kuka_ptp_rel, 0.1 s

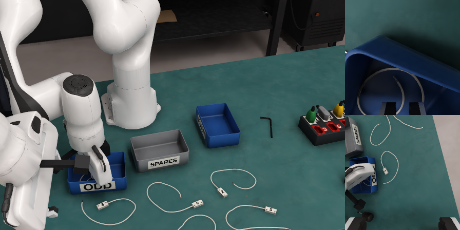R joints 140 -64 -91 120 -52 54 -172, 494 38 255, -13 42 -90, 87 -39 -31, 80. L joints -40 -47 113 163 96 43 -100, 267 155 32, 0 0 -100, -99 -11 0, 14. Camera 1051 2 847, -70 35 -63, 44 90 1

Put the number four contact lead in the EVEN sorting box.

L: PTP_REL {A1 -0.21, A2 -0.05, A3 0.17, A4 -0.13, A5 0.06, A6 -0.02, A7 0.95}
